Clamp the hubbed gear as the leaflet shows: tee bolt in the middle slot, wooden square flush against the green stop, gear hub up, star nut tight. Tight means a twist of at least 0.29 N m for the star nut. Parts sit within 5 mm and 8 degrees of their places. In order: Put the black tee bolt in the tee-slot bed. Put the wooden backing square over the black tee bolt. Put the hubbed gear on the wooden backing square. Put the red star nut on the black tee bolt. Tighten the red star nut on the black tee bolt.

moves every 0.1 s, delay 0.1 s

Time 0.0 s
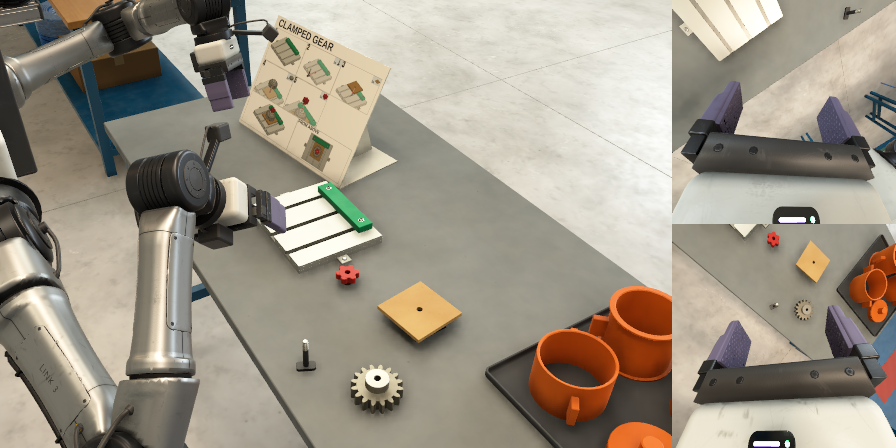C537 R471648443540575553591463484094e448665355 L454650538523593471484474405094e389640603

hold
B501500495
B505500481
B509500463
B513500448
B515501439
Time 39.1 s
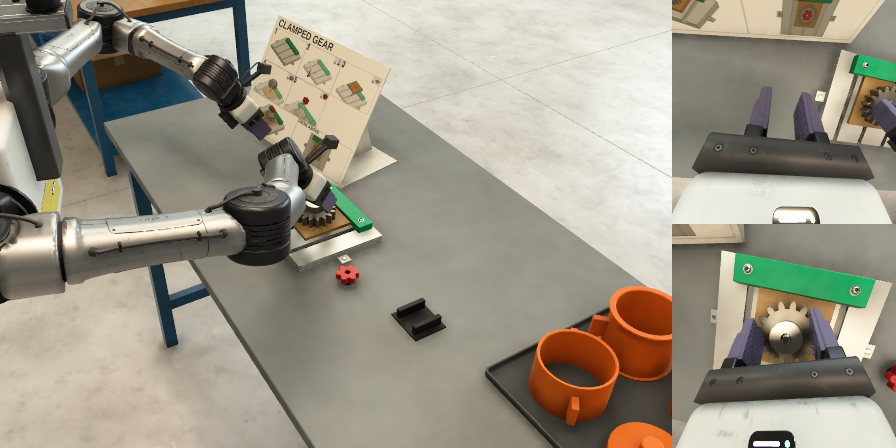C537 R492717557537582545578500437058e472658457 L459701602545585528553499415031e369650631

R500478492500502500500 L501500499500500500512
R500478480500503501500e508481481 L503500495500497501500
R500483467499505501500 L506501489499494502525
R501489455499507501500 L512503477497488503500
R500494448499508501500 L517505466496483504526
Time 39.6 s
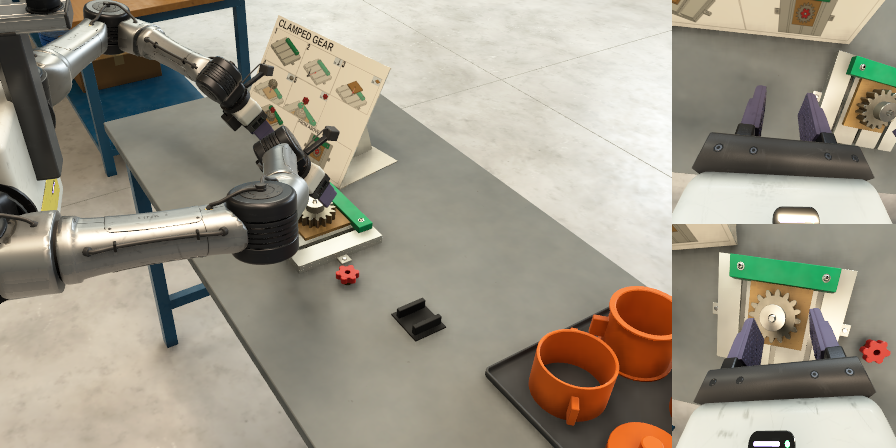C537 R492707546539582542574500432058e475651449 L460701599542586530559499419046e372650630

R500495444499508501500 L522506457495479505500
R500495443499509501500e506491452 L524506453494476505500
R500496443499509501500e503491452 L524506452493475505500
R499496444499509501500e500493451 L523506452493475505500
R499496444499509501500e496494452 L524506452493476504500
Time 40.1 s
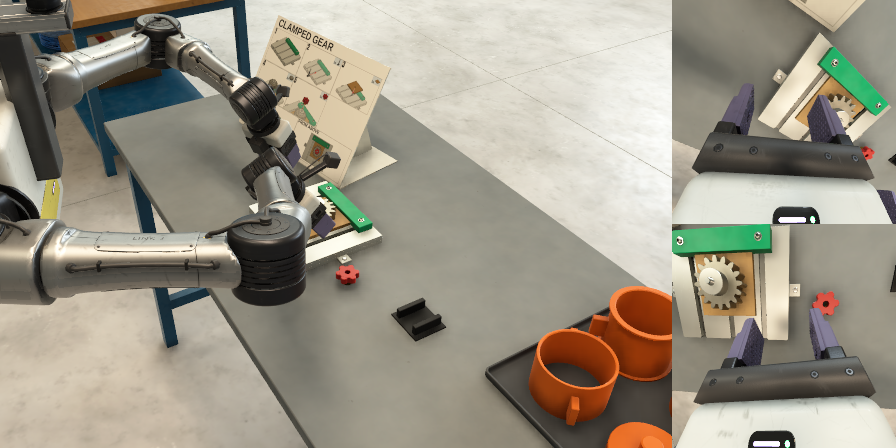C537 R492704517544583535562500422058e479647424 L472704576521592533586499450068e402654620

R499496444499508501500e494495451 L525506451492476503500
R500496444499508502500e491496451 L524506451492476502500
R500495445499509501500e489494452 L525505451492475501500e537508461
R500497449499508501500e487495456 L525507451491475501500
R499497457499507501500e487497463 L525506451491476501500
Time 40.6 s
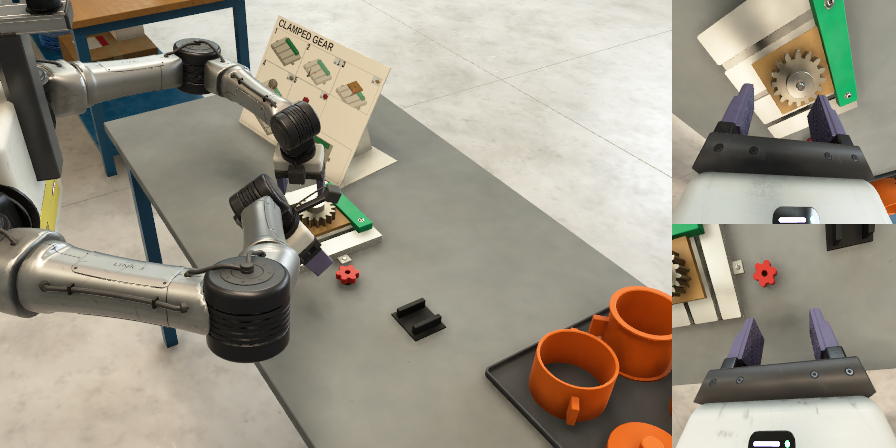C537 R492701488547584527549500413058e475644398 L485707549503597524600499494068e426660600

R499499471e490499474 L525511452492477500500
R499499484500502501500e494498488 L525513453492477498500
R500499494500501500500e498497496 L525517454492477497500
L525520455493477497500
L523522458494479497500
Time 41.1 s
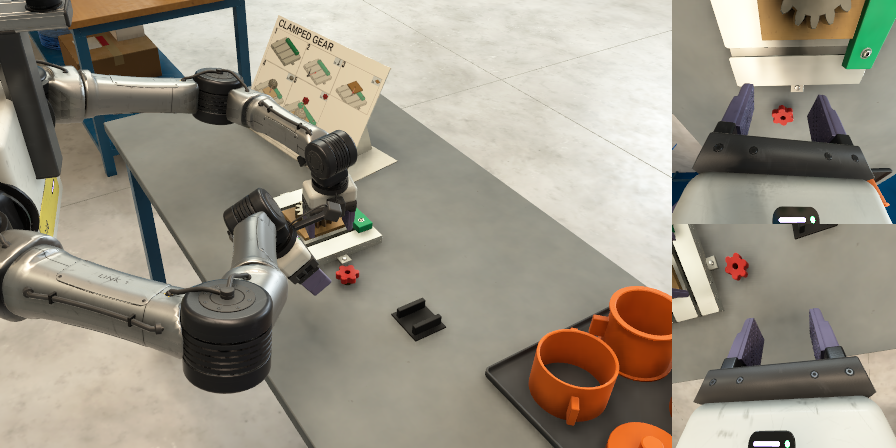C537 R492701477548585524544500410058e471642386 L499714524497600509593500537068e440667578

R500500500 L520520463494482497500
L515514474496487497500
L510509485497492497500
L505504494
L501502499500499499500
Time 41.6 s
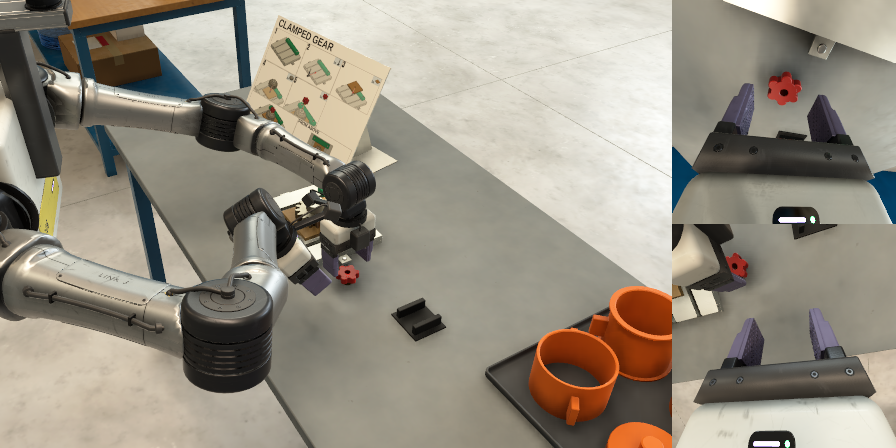C537 R492701477548585523544500410058e471642386 L507722509499600500581500559068e444672561

hold
hold
L500504501500500500496
L500510501500500500486
L500516500
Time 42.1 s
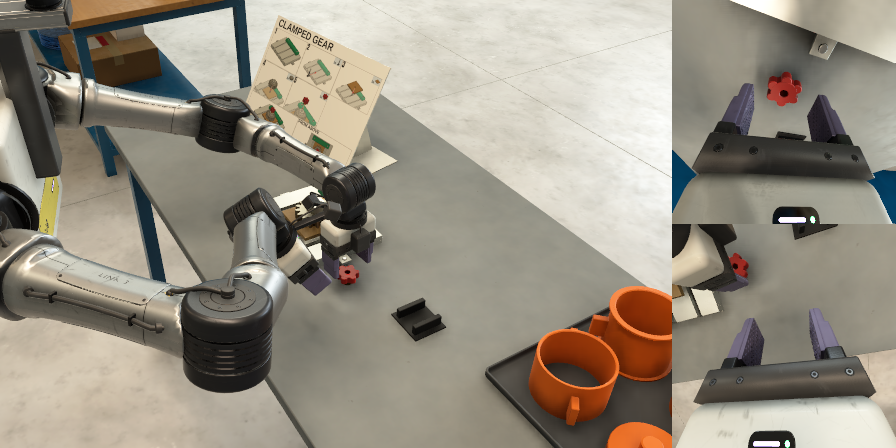C537 R492701477548585523544500410058e471642386 L507723509500600500581500559068e444673561

L500518499
L500516499
L500511500
hold
hold
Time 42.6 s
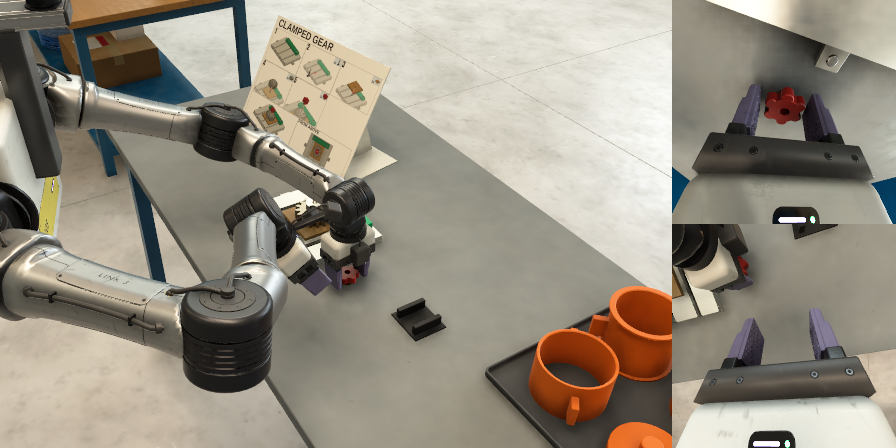C537 R492701477548585523544500410058e471642386 L507731509500600500581500559054e443677559

L500500500500500500478
hold
hold
hold
hold
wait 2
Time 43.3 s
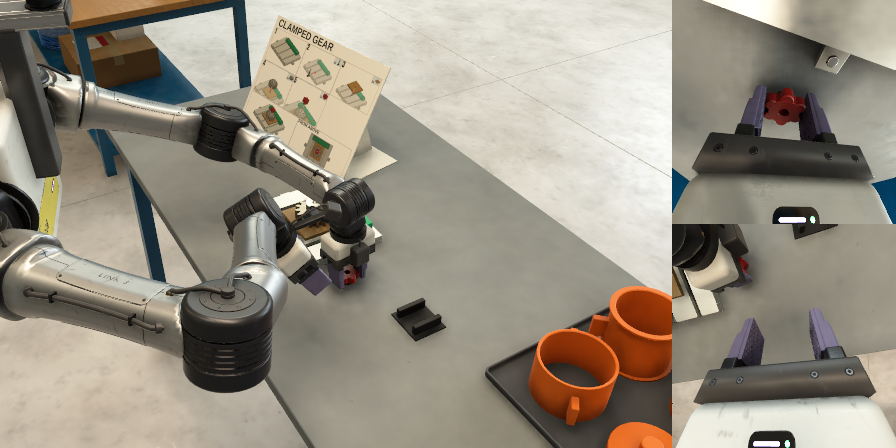C537 R492701477548585523544500410058e471642386 L507731509500600500581500559042e443677559

hold
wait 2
L500496500
L500491501500498500500
L499486505500490500500
L497483510500481500500
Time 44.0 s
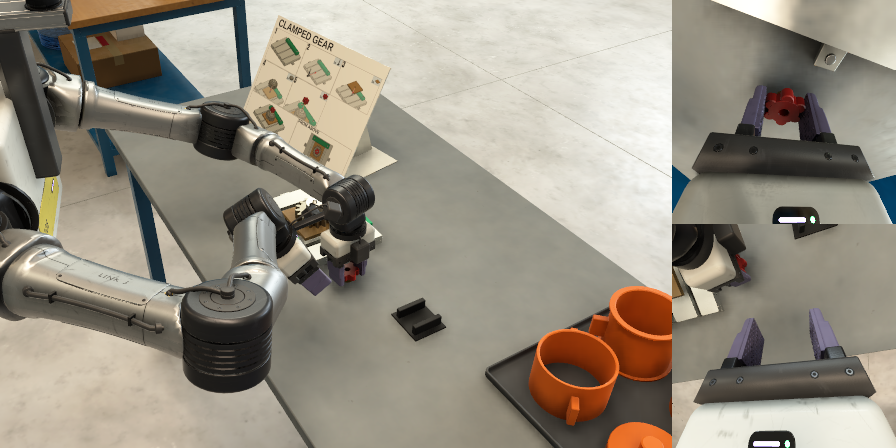C537 R492701477548585523544500410058e471642386 L507729509500600500579500561042e443676560

L494482516500470500500e497494521
L492483521500462500500e495497524
L492485523500457500500e492501523
L492485523499455500500e492501521
L492485523500455500500
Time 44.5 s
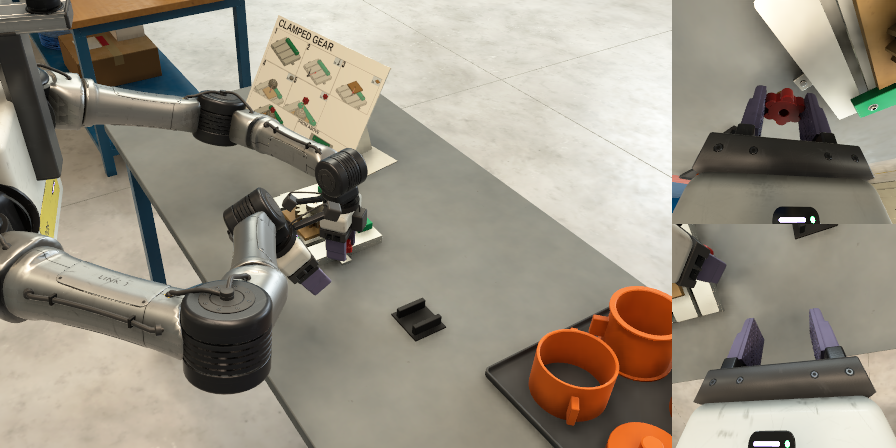C537 R492700477548585524544500410058e471643386 L503720519500600500527500596042e441675570

L491486523500455501500
L491486523500454501500
L492486523500454500500
L492487523500455500500
L492489523500455500500e489501518
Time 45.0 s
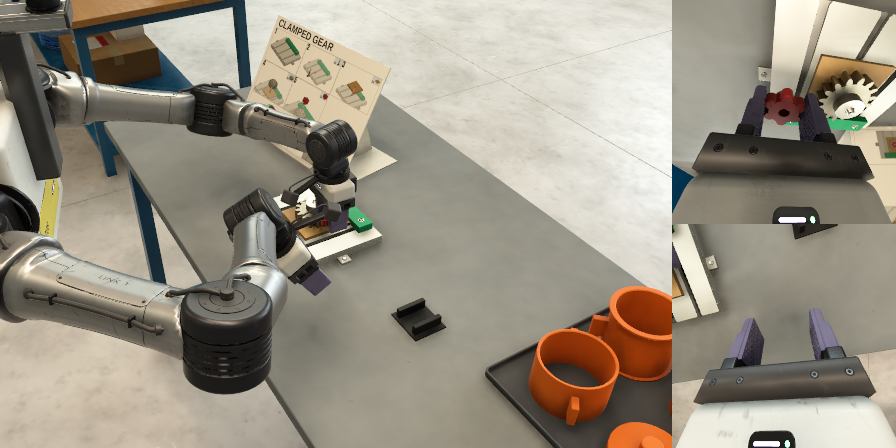C537 R492701477547585524544500410058e471643386 L499712531500600500446500584042e436676580

L491492524500454500500
L492493524500454500500e488502517
L492497523500455501500e488496519
L492498523500455500500e489496518
L492499523500455500500e487502516
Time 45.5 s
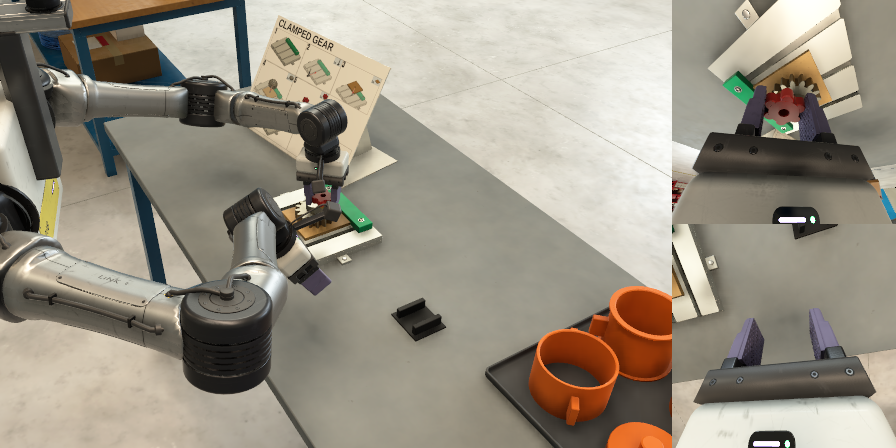C537 R492701477548585524544500410058e471642386 L494709544500600500401500516042e430677590

L492501522500457500500e487507513
L493503518500464500500e488507510
L495504514500472500500e490506508
L497505508500483500500
L499505504500493500500
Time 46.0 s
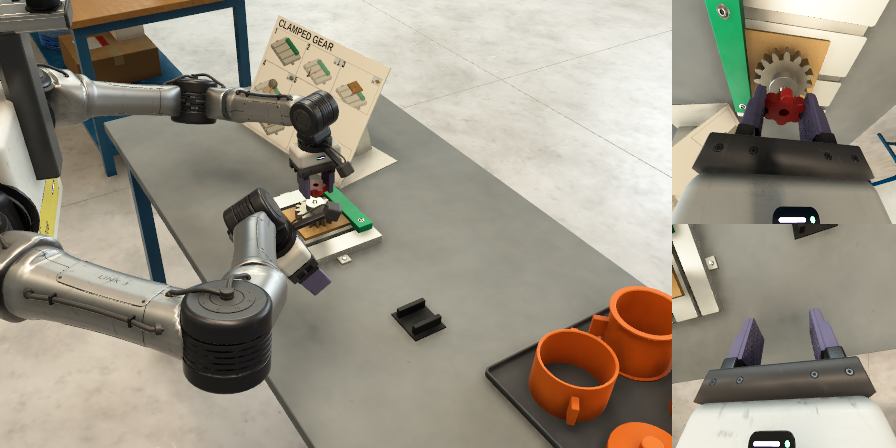C537 R492701477548585524544500410058e471642386 L491710553500600500412500452042e423679596

L500502501500498500500
hold
hold
L500501499500496500500
L500502499500492500500
L500504499500492500500
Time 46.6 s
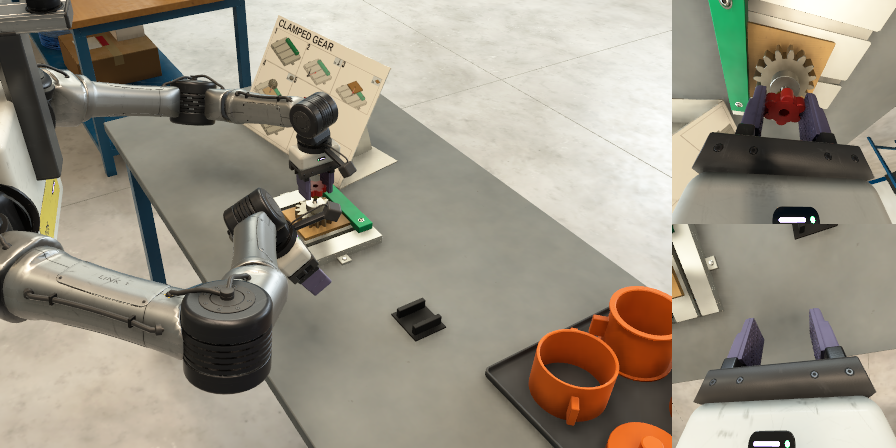C537 R492701477548585523544500410058e471643386 L491711554500600500415500447042e423680597

L500504499500493500500
L500504500
L500504500
L500504500
hold
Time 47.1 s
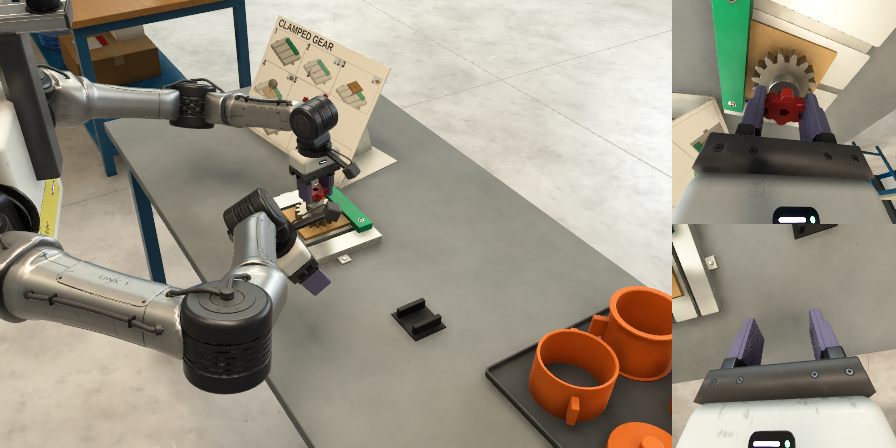C537 R492701477548585523544500410058e471643386 L491713554500600500421500439042e422682596

hold
L500501500500522500500
L500501500500546500500
L500501499499556500500
L500501499499556500500e501489505
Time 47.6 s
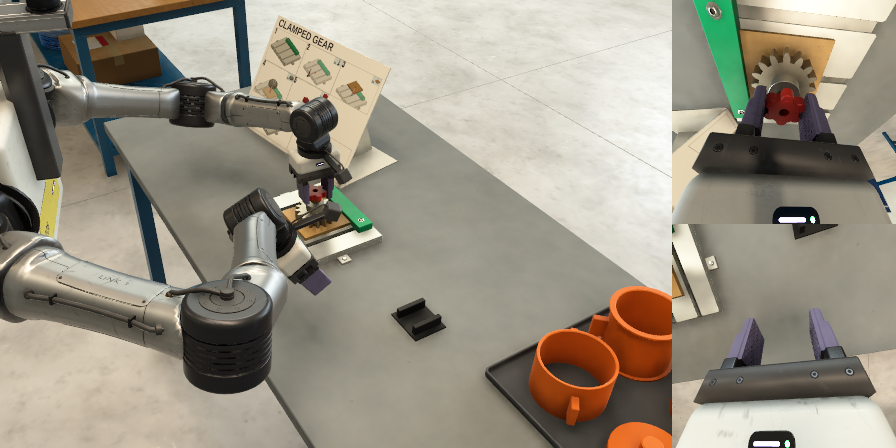C537 R492701477548585523544500410058e471643386 L491713554500600500405500467042e422680597

L500501499500556500500
L500501499500556500500
L500501500499557500500
L500501500499557500500
L499501500500556500500e501489504
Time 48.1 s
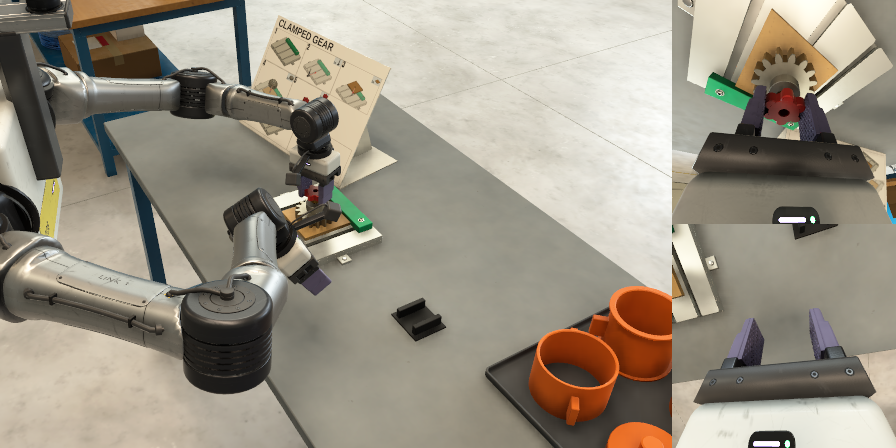C537 R492701477548585523544500410058e471643386 L490713554499600500424500565042e423676599

L500500499500556500500
L500500500500556500500
L500500500500556500500
L500500500500557500500
L500500500500557500500
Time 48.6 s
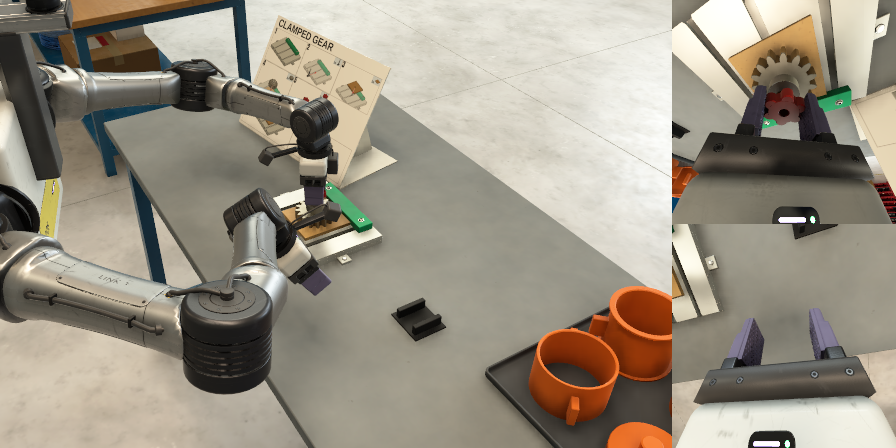C537 R492701477548585523544500410058e471643386 L490713554499600500517500599042e423671600

L500500500500556500500e500491503
L500500500500556500500
L500500500500557500500
L500500500500557500500
L500500500500556500500
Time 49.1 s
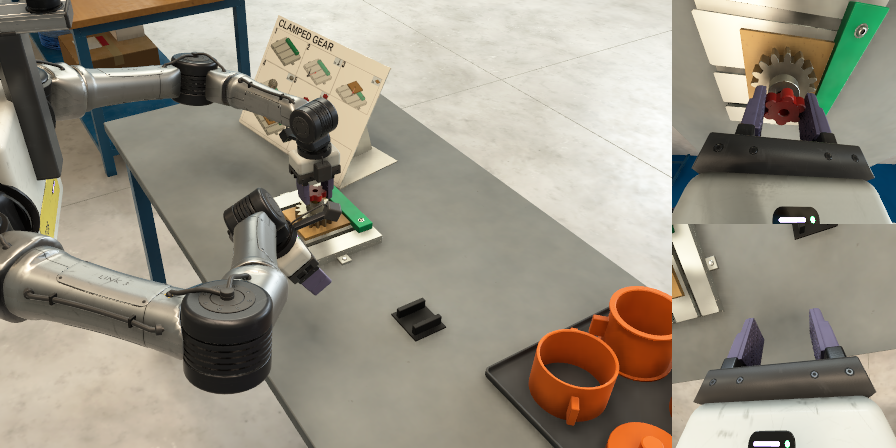C537 R492701477548585523544500410058e471643386 L490713554500600501594500535042e424668601

L500500500500556500500
L501499500500556500500e501493501
L501499500500557500500
L501499500500557500500
L501499500500556500500
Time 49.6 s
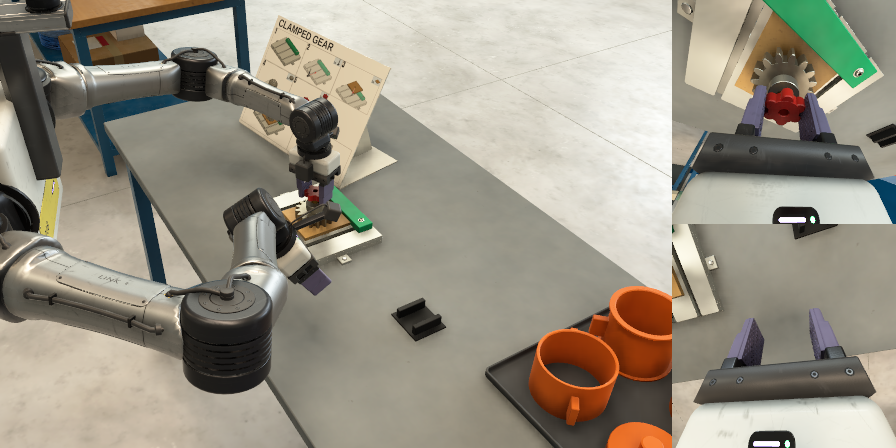C537 R492701477548585523544500410058e471642386 L491713554500600500578500437042e424665601

L500499500500556500500e501493501
L500499499500556500500
L500499499500557500500
L500499499500553500500
L500499500499534500500
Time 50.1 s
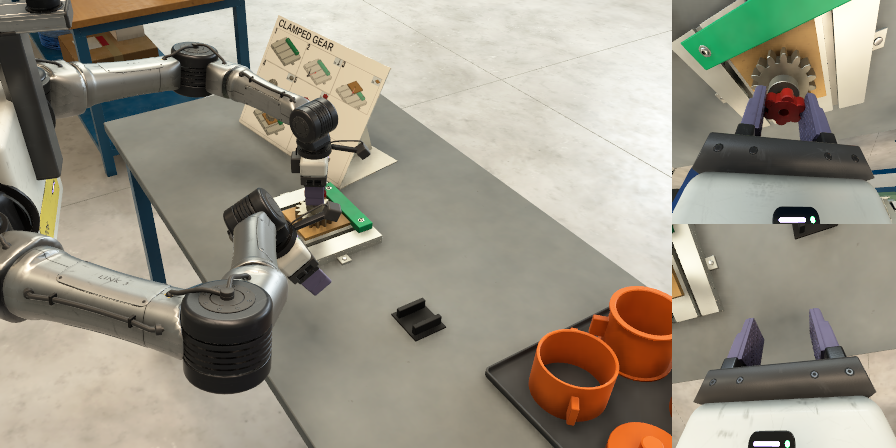C537 R492701477548585523544500410058e471642386 L491713554500600500486500401042e425662602

hold
hold
L501499499500500500500
L501500499500500500512
hold
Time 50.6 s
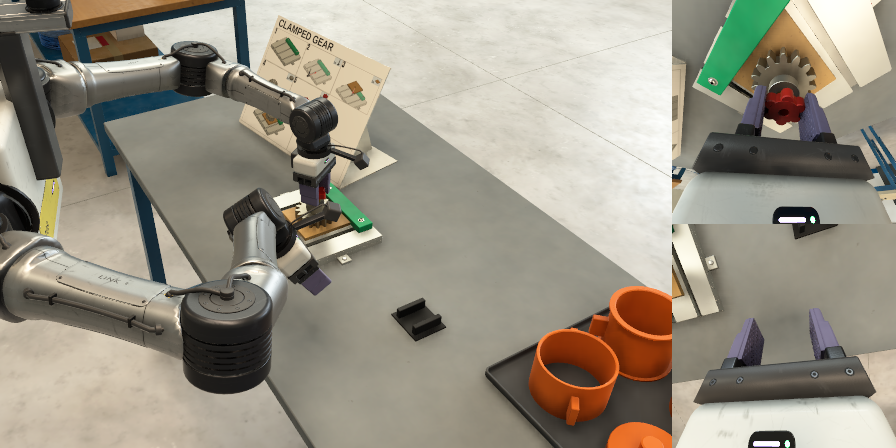C537 R492701477548585523544500410058e471642386 L491713554500600500457500410042e424662602

L500500500
hold
hold
hold
L500500500500496500500
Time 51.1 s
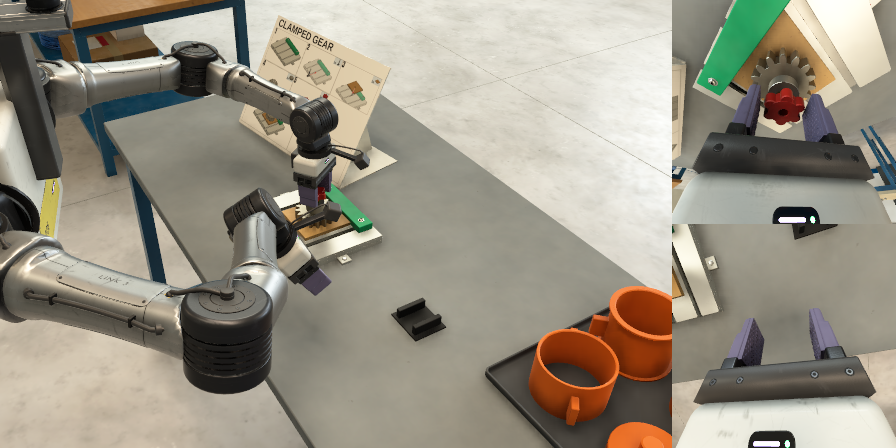C537 R492701477548585523544500410058e471642386 L491713554500600500457500410054e424662602

L500500500500476500500e499499501
L500500500500454500500
L500500501500442500500
L500501500500440500500
L500501500500440500500e500504499
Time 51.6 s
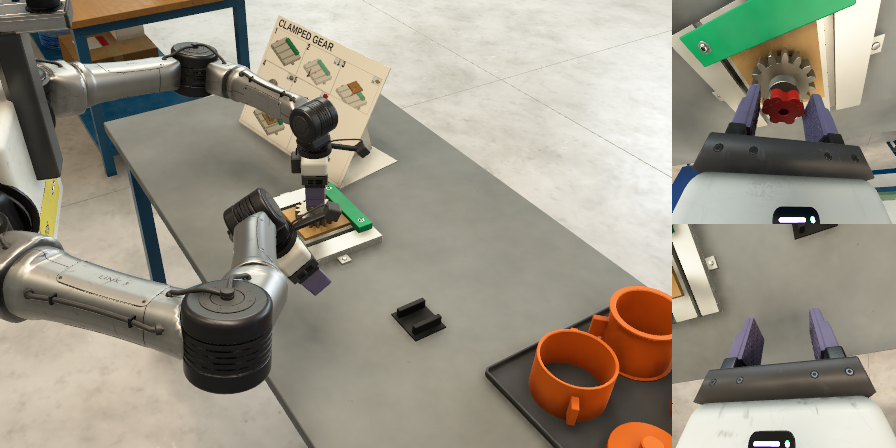C537 R492701477548585523544500410058e471642386 L491713554501600500512500401054e424663602

L500500500500440500500
L500499501500440500500
L499500500500440500500
L499500500500440500500e500504499
L500500500500440500500
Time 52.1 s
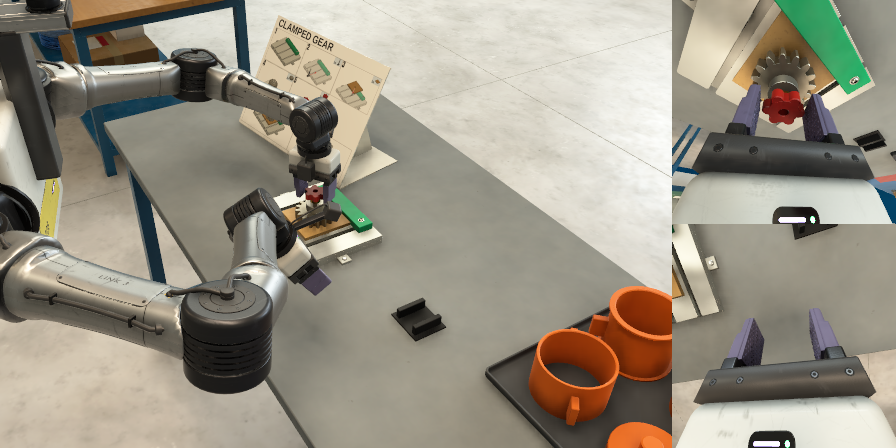C537 R492701477548585523544500410058e471642386 L491713554501600500594500466054e424666601

L500500500500440500500
L499501500500439501500
L499501499500440501500e499505499
L500500500500440500500
L500500500500440500500
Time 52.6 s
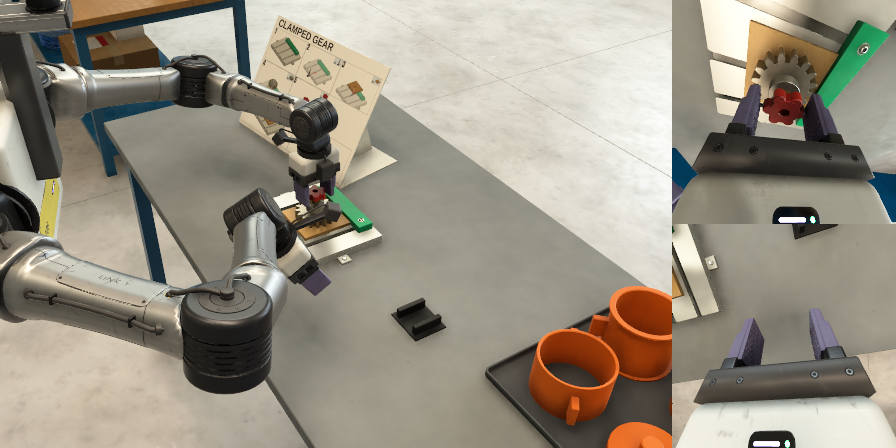C537 R492701477548585523544500410058e471643386 L490714554499600500572500569054e424669601

L500500500500440500500
L500500499500440500500e499507498
L500500499500440500500
L500500500500440500500
L500500500500440500500e499507498
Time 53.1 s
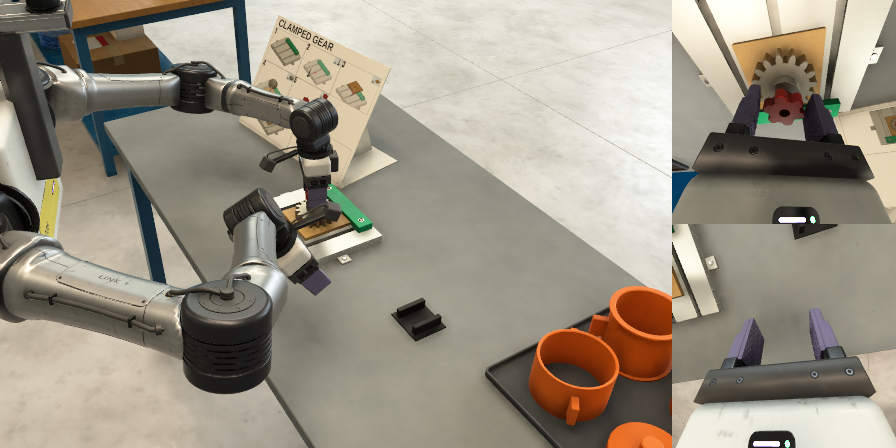C537 R492701477548585523544500410058e471642386 L490713554499600500470500596054e423673599

L500500499500440500500
L501500499500440500500
L501500500500440500500
L500500500500440500500e499508497
L500500500500440500500
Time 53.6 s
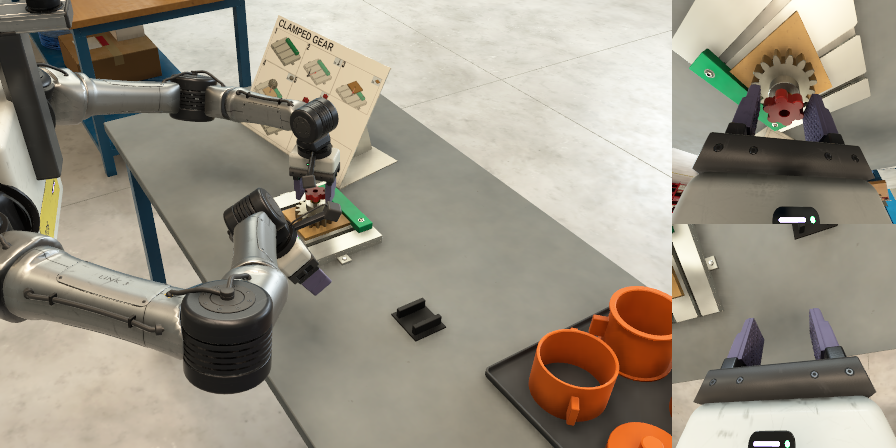C537 R492701477548585523544500410058e471642386 L491713553500600499401500516054e423678598

L500500501500444500489
L501500500500464500500
hold
L500500500
hold
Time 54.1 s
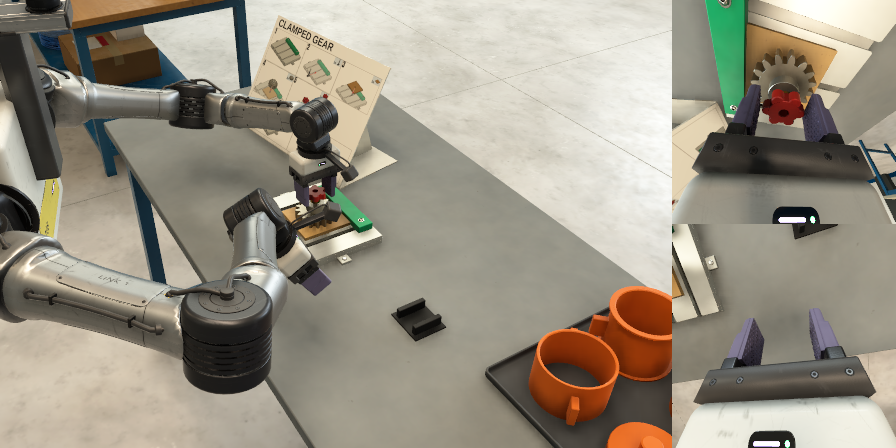C537 R492701477548585523544500410058e471642386 L491713553500600499417500444054e422682596

L500500500500500500500
L500500500500504500500
L500500500500525500496
L499500500500547500500e501489505
L499500500500558500500
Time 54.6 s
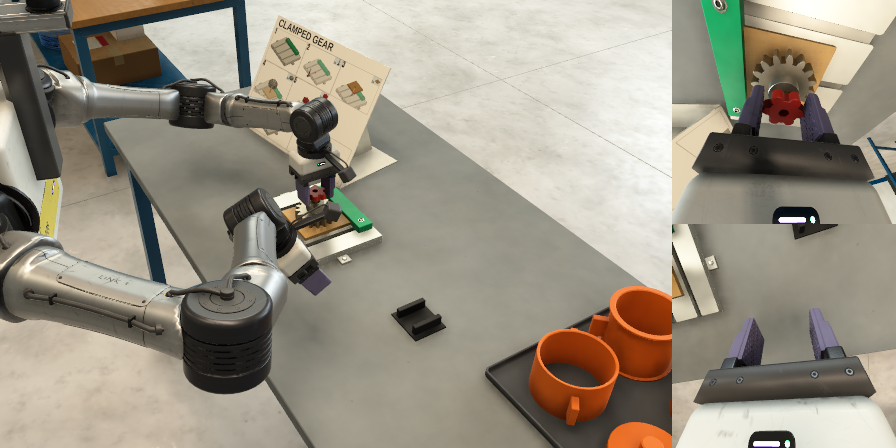C537 R492701477548585523544500410058e471642386 L491713553500600499410500456047e422681596

L500500501500560500500
L500500501500561500500
L500500501500561499500e501489505
L500500501500561499500
L500500500500561500500
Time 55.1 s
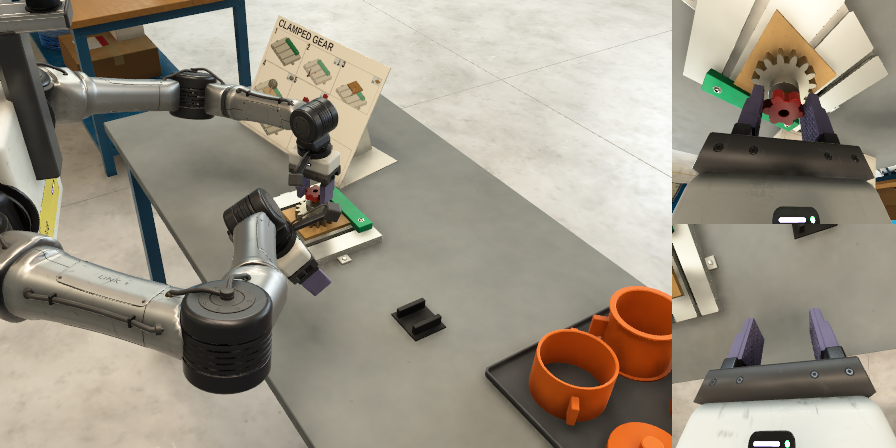C537 R492701477548585523544500410058e471643386 L490713554499600499420500560047e423675599

L500500500500561500500
L501500500500561500500
L501500500500561500500e501489503
L501500500500560500500
L501500500500561500500
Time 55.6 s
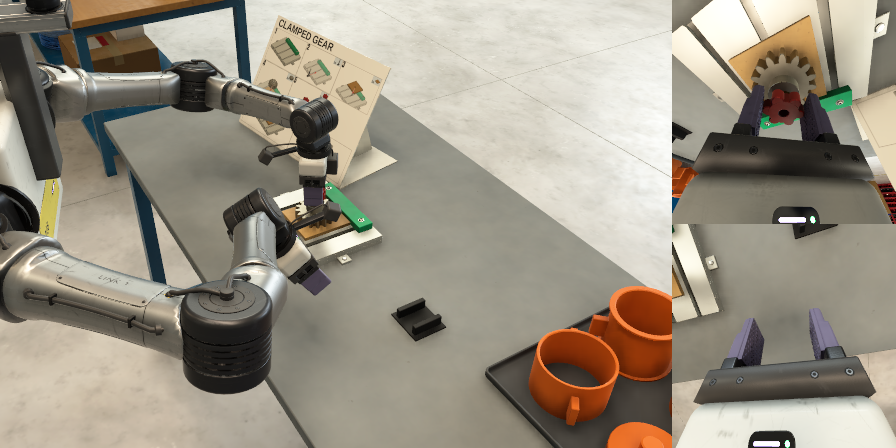C537 R492701477547585523544500410058e471643386 L490714554499600500519500598047e423671600

L501500500500561499500
L501500500500561499500
L501500500500560500500
L501500500500561500500e502491501
L501500499500561500500
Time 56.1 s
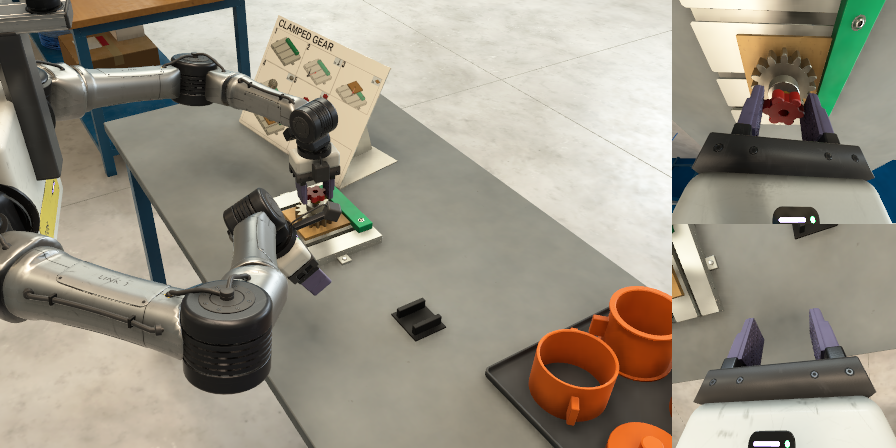C537 R492701477548585523544500410058e471643386 L490714554500600501597500526047e424668601

L500500499500561500500
L500500499500560500500
L500500499500561500500
L500500499500561500500e501493501
L500500499499561500500
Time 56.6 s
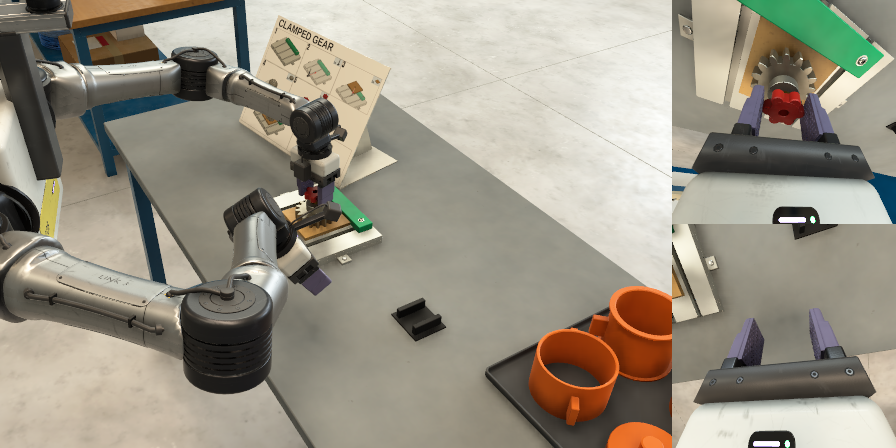C537 R492701477548585523544500410058e471643386 L491714554500600501566500425047e424665601

L500500500499561500500
L500500500500561500500
L500500499500556500510e500494501
L500500500500536500508
L500500500
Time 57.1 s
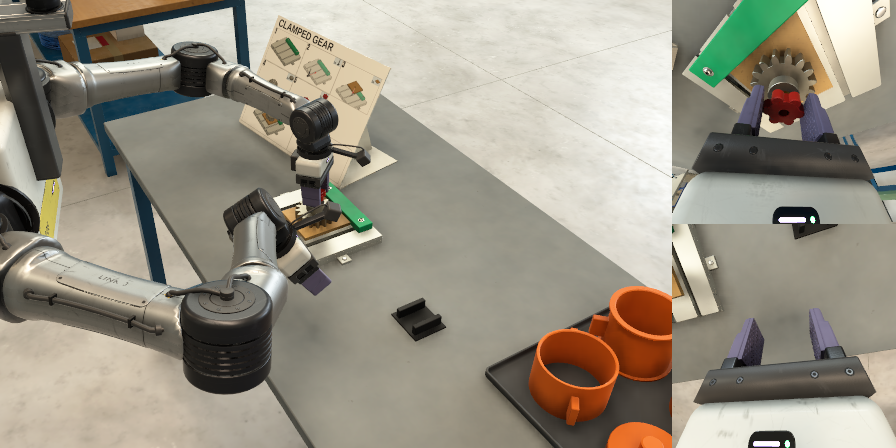C537 R492701477548585523544500410058e471642386 L491714554500600500463500407047e425662602

hold
hold
hold
hold
hold
L500500500500476500500
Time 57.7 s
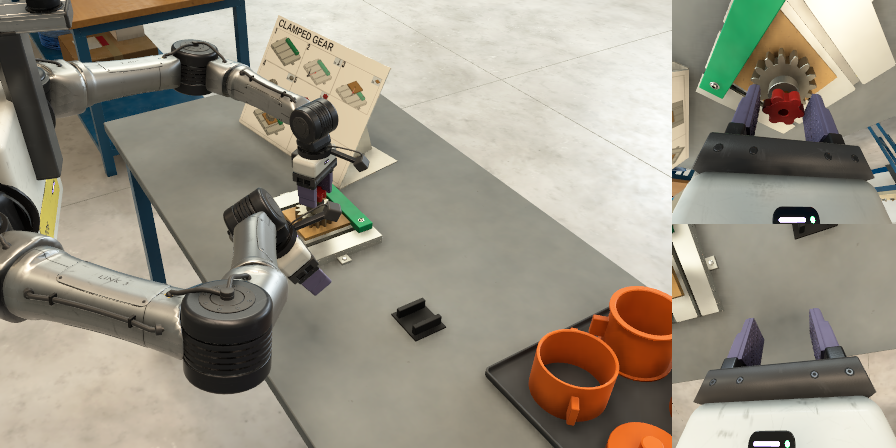C537 R492701477548585523544500410058e471642386 L491714554500600500452500412055e425661602

L500500500500451500500
L500500500500440500500
L500500500500440500500e499503500
L500501501500440500500
L500500501500440500500
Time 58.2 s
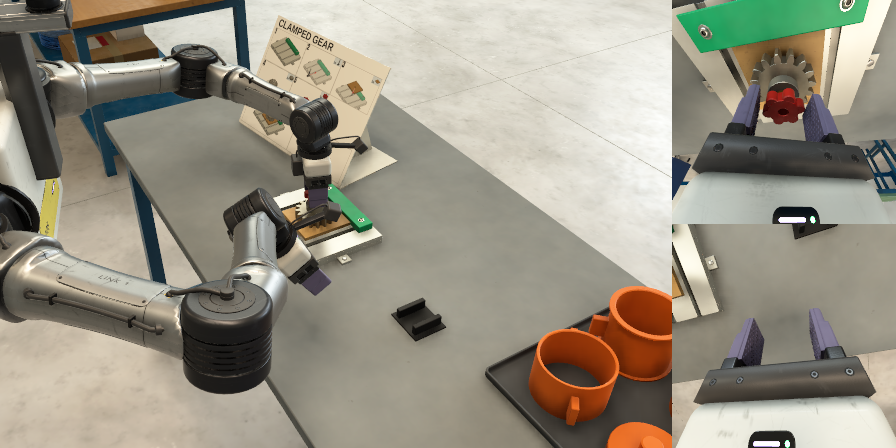C537 R492701477548585523544500410058e471642386 L491714554500600500529500404055e424663602

L499500500500439500500
L499500500500440500500e501502499
L500501500500440500500
L500500500500440500500
L499500500500440500500
